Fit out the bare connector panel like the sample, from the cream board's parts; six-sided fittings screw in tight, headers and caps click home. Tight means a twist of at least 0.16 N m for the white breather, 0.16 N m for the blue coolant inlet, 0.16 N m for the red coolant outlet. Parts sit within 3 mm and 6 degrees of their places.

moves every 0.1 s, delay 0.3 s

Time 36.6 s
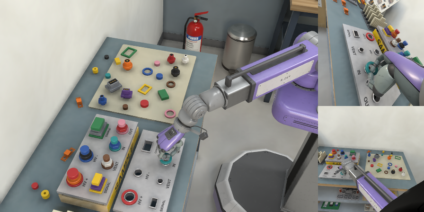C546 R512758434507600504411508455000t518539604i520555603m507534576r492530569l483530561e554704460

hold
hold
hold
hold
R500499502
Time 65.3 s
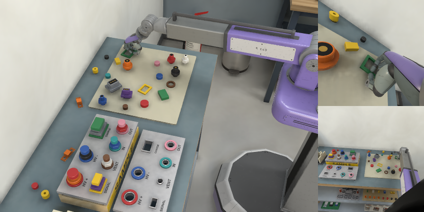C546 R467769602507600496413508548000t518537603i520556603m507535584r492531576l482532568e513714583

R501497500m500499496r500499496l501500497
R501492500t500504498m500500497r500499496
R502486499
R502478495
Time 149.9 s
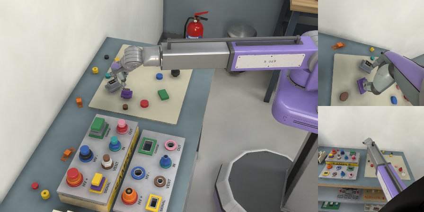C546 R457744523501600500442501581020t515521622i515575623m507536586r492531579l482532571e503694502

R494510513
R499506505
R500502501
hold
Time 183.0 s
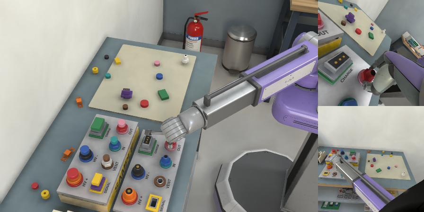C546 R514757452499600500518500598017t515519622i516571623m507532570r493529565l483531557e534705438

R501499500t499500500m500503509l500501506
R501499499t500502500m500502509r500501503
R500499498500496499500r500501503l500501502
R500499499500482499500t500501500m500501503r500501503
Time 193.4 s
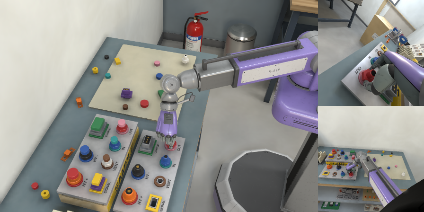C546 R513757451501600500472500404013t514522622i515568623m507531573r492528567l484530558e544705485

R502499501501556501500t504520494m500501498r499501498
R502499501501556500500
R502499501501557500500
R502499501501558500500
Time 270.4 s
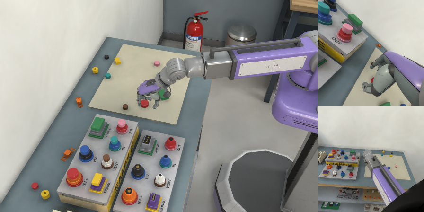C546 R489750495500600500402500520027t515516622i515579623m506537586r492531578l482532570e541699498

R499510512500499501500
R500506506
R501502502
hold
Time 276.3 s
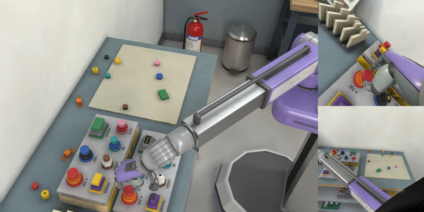C546 R476751396500600501400500508014t515521622i516567623m507532571r492528565l483531557e524700413

hold
Rt501512497i501490498m500500499
Rt500504499i500496499
Rt500499500i500501500m500500501r500500501
R500500501m500500501r500500501
Rt500499500r500500499
R501498501t500499500i500501500r500500499
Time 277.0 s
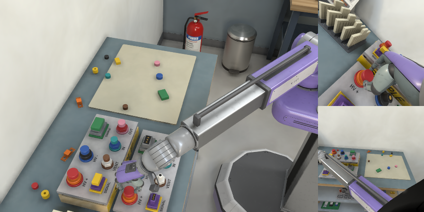C546 R476752396500600500400500508015t515520622i515569623m507532571r492528565l483531557e524701413

R501497501t500497500i500502500
R501496501t500496500i500504500
R500490501t500497500i500505500m500500503r500500502l500500502
R500483501t501500500i500505500m500502506r500500504l500499505
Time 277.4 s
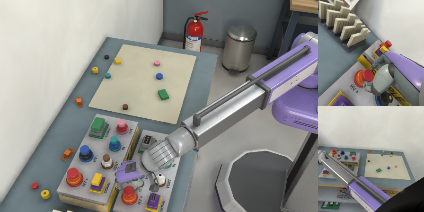C546 R476752396500600500400500508017t515519622i515570623m507532571r492528566l483531557e524701413

R496484501500500503500t500501500m500501506r499502507l499500509
R492490502500500506500i500502500m499503509r499502506l499500506
R487497503501500507500m499503508l500501504
R485501504501500507500m500501503r500501503l500501502
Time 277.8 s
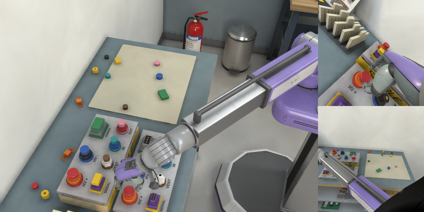C546 R476747396500600500400500508023t515516622i515576623m507533576r492528569l483530560e524698413

R490505503500500505500m500501503r500501503l500501502
R497508501r500501503l500501502
R500510500m500501503l500501505
R501512501t500501500
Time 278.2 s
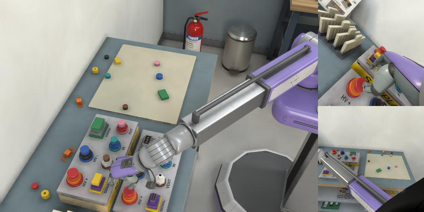C546 R470747397491600501401491508024t515517622i515577623m506535583r492530575l482531566e523698414

R500512501m500500502l500500502
Rl500500501
Rt501498502
hold
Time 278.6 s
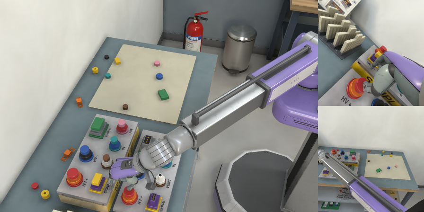C546 R470749397490600500401490508022t515519620i515577623m506536586r492531578l482532570e522701414

Rt501497502i500498500
R499503501t501501502i500495500
R499495502
R499484504t500502501
R500474510t500501500i499501500
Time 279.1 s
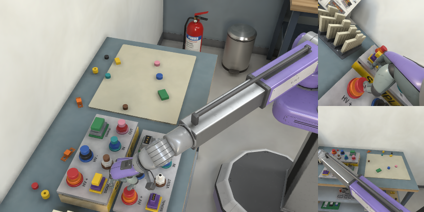C546 R470749397491600500401491508022t514519620i516576623m506536587r492531578l482532570e522700414

R500470527t500504499i500497500m500500499r500500499l501500500
R499473544500499499500t500501500i499501500m500501500r499500500
R498477558t500502500i500500501
R498483566500500498500t501507499i501495499m500499499r500500498l500500499
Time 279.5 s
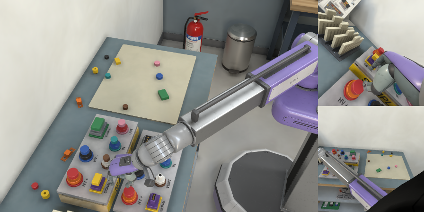C546 R469743399490600501401490508019t515520622i515572623m506536587r492531578l482532570e523696415

R498488568500500498500t500501500i500498500m500499500r500500499l500501501
R497492570500499498500i500501500
R497495570500499498500m500501501r500500501
R497498570500500498500
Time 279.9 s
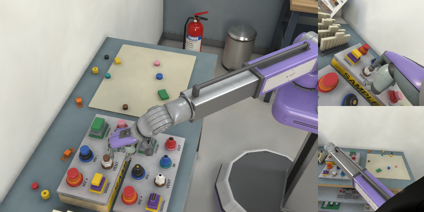C546 R468734420492600501401492508015t515524622i515571623m506536587r491531578l482532570e522688435

R497502571500500498500
R498505570
R498509569501500498500r500500499
R497512568501499498500
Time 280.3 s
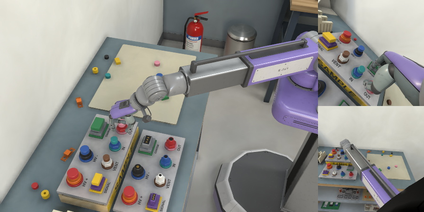C546 R467732449495600500400495507016t515523622i515572623m506537587r491531579l482533570e521685461

R497518568500499498500
R498524564500500498500
R499529554
R499533544501500499500
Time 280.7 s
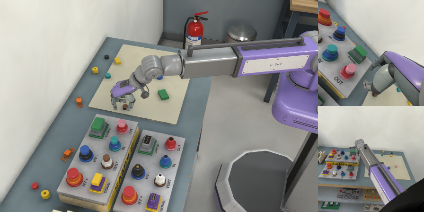C546 R465736478498600500400498505016t515523622i515572623m506537587r491531578l482533570e519688486

R500532529
R500529517
R501521508500500500500
R501513503
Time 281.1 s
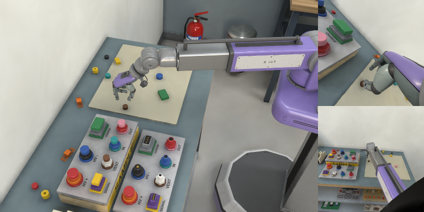C546 R464748501500600500400500505016t515523622i515572623m506537587r491531578l482533570e517698506

R501505501
hold
hold
hold
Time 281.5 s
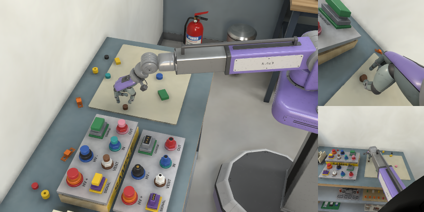C546 R464758506500600500400500505016t515523622i515572623m506537587r491531578l482533570e517706509

hold
R503504501
R504508501t500501500i500498500
R503511501t500505500i500495500
R502510501i500494499
R502508501t500504500i500494499
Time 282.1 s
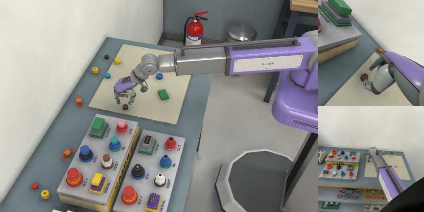C546 R464760506500600500400500505016t515523622i515572623m506537587r491531578l482533570e518708510

R502505501t500504500
R501502500i500501500
Rt500499500i500504501
Rt500503499i500499500m500499499r500500498l501500500
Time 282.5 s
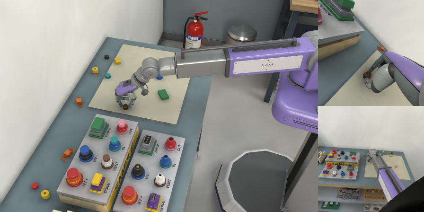C546 R465764506500600500400500505008t515528622i515565622m506537587r491531578l482533570e518711510

Rt501510497i501492499m500498496r500499496l501499497
Rt501514496i501487498m500498496r500499496l502499496
Rm500498496r500499496l502499496
Rt501512496i502487497m500498496r500499496l502500496
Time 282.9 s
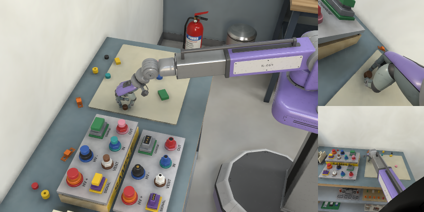C546 R465764506500600500400500505006t515530621i515566623m506536587r491532578l482532570e518711509

Rt501513496m500498496r500499496l501499496
Rt501511497i502490498m500499496r500499496l501499496
Rt501507498i501494499m500499496r500499496l501499496
R501498501m500499496r500499496
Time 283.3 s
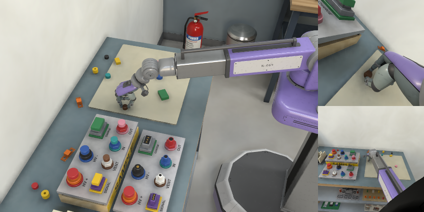C546 R465764506500600500400500505002t515532621i515564623m507534581r491530573l483531564e518711509

R501493501m500499496r500499496l500501498
R502486500m500500497r500500496
R505478492
R509472482t501505499i501494499l500500501
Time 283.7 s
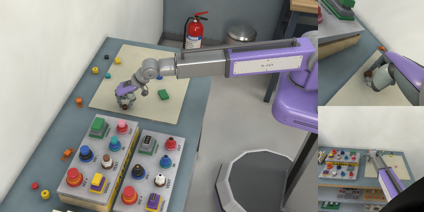C546 R465764506500600500400500505002t515532621i516566623m507532576r492529569l484530560e518711509

R514469467l501500502
R520470453
R524473445500499500500t500507498i500494499m500500501l501500502
R525477442t501509498i501493499m500501500
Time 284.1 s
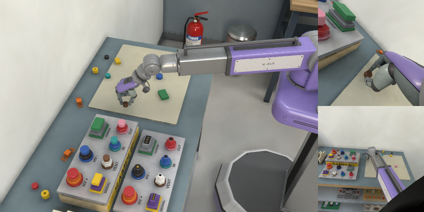C546 R467755501500600500400500505002t515532622i516565623m507532574r492529567l483531558e519705507

R526481440t501510497i501491498m500500498r500500497l501500500
R526484440t501511497i501489498m500500497l500500499
R526487439t501512496i501488498m500500497
R526489439499499500500t502514495i502487497r500500497l500500499
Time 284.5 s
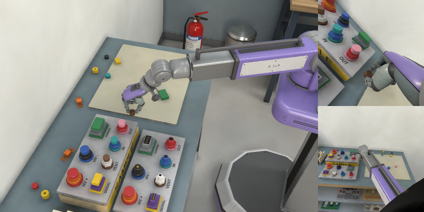C546 R476745478500600501400500504002t515532622i516565623m507533574r492529567l483531559e528695489

R527490438m500500498
R527492438
R526496438500499499500
R525500440
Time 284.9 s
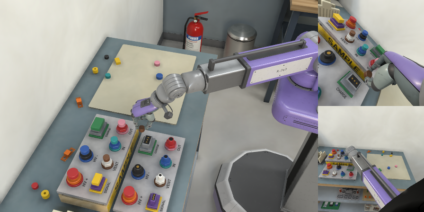C546 R487740452500600500400500504002t515532622i515565623m507533571r492529565l483531557e537691468

R524504445
R521508452499499500500
R515513465
R511517476
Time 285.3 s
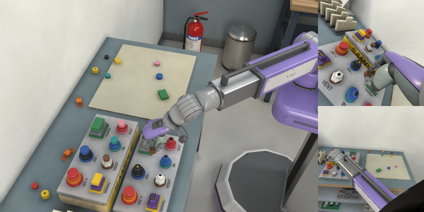C546 R498739426500600501400500503001t515533622i516565623m507533570r492529564l483531557e546689446

R506516488
R502512497
R500506501
hold
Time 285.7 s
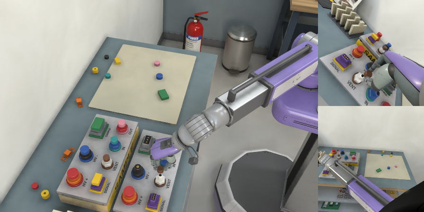C546 R504745412500600500400500502001t515533622i516565623m507533570r492529564l483531557e551694432

hold
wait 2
R499501501499500499500
R499502501499500498500
R499504501
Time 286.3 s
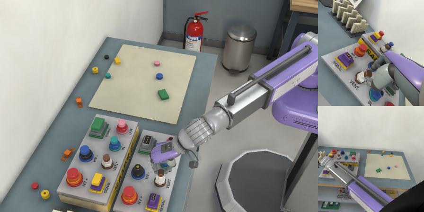C546 R504747412500600500400500502001t515533622i516565623m507533570r492529564l483531557e551697431

R500504501
R501504501
R501503501
R501503501
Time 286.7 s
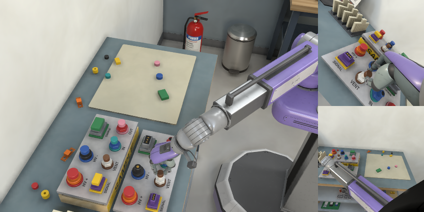C546 R504749412502600499400502502001t515533622i516565623m507533570r492529564l483531557e550698432

R500504501
R500504501
R500503500
hold
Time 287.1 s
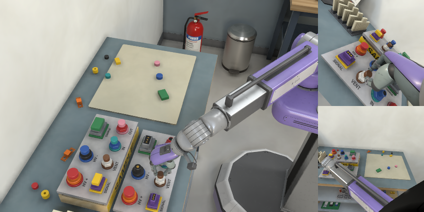C546 R504751412502600499400502502001t515533622i516565623m507533570r492529564l483531557e550699432

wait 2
R501499501t501507498i501493499
Rt500501500i500499500r500500499
Rt500499500i500501500r500501500
Rt500499500r499500500
Rt500499500r500500499
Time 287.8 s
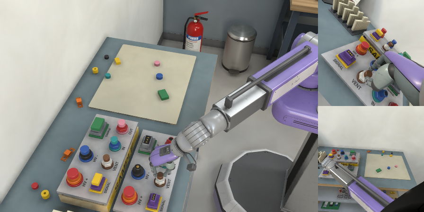C546 R504752412502600499400502502002t515533622i516566623m507533570r492529564l483531557e550700432

Rt500499500i500501500r500500499
R500498501t500496500i500504500
R500496501t500497500i500504500
R501489501t500496500m500500503r500500503l500500502
R500483501500500501500t500497500m500501510l500500508
R496484501500500504500i499500500m500501507r499501509l500500506
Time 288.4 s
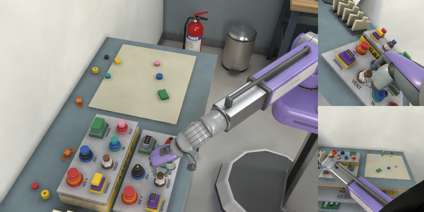C546 R504752412502600499400502502006t515530622i516568623m507533570r492529565l483531557e550700432

R492491502501500506500m500503510l500501509
R489497502501500508500t500499500m499502507r499502506
R487500502501500508500m499502507r500501503l500501505
R491505502500500506500m500501503r500501503
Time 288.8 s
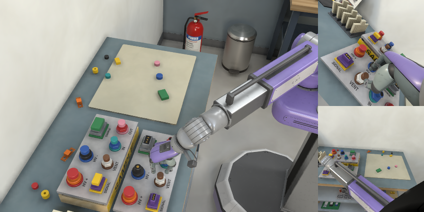C546 R502746412499600499400499502012t515526622i515571623m507534578r492529572l482531563e551697432

R497508501m500501502l500501502
R500510501l500501502
R501512501l500501502
R500512501m500500501
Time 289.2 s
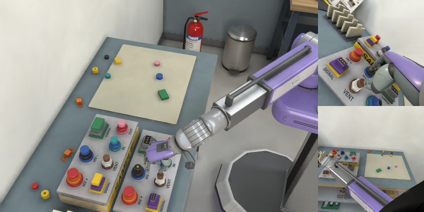C546 R498748413490599500401490502013t515525622i515571623m506536585r492531577l482531569e550700432

Rt500496502
Rt501494503
hold
R498508501t501492503i500501500
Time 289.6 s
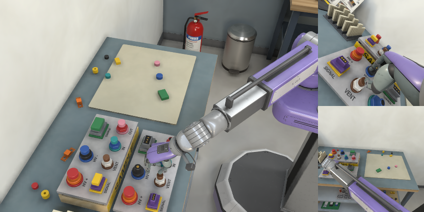C546 R498749413490599500401490502010t515529620i515571623m506536586r491531578l482532570e550701432

R498502501t501487503i500504500
R499495502t501484503i500506500
R500487504t501483503
R501481510t501486502
R502481525500500500500t500501500
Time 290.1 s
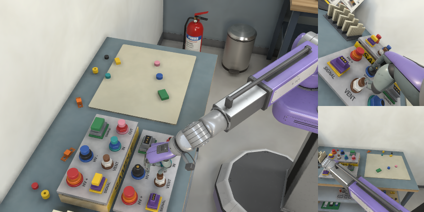C546 R498749413490600500401490502012t515527621i515572623m506536587r491531578l482532570e550701432

R502487541500500499500t499507499
R502492556500500499500
R502495566500500499500
R502498570500500499500t500502499
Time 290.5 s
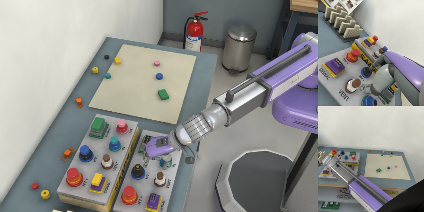C546 R498742419490600500401490502029t516512623i515576623m506536587r491531578l482532570e551695440

R502500569500500498500
R502502570
R503503571501500498500
R503503570
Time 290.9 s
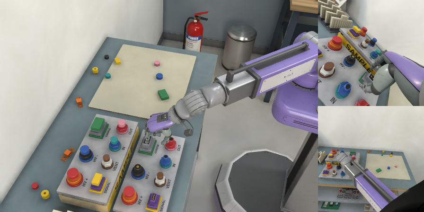C546 R498741442491600500400491502023t515518622i515576623m506536587r491531578l482532570e552694458

R502504570501500499500
R502505569500500499500
R503506568500500498500
R503506570
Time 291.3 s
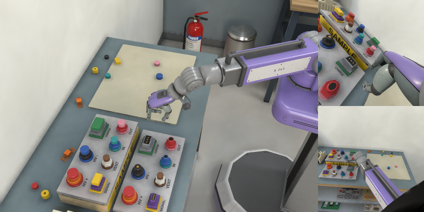C546 R499742471494600500400494501023t515519622i515576623m506536587r491531578l482532570e554694483

R503507570501500499500
R502508569501500499500
R502509568501500498500
R503510568
